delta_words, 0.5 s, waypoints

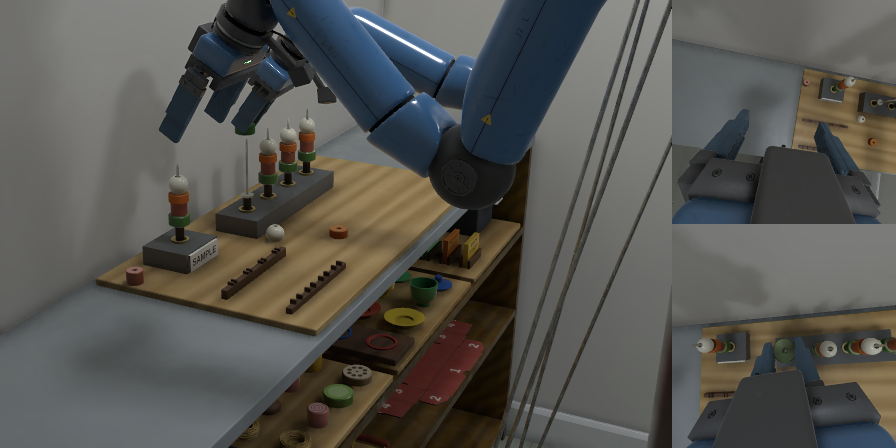R -137 447 1622, -54 82 20, 34 0 94, 30. L -169 343 1241, -46 87 21, 42 0 91, 94. Base. Camera 651, 1 36 93, 100 -2 0

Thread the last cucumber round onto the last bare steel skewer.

R down 17 cw 1 close 2 L right 0 B499500500
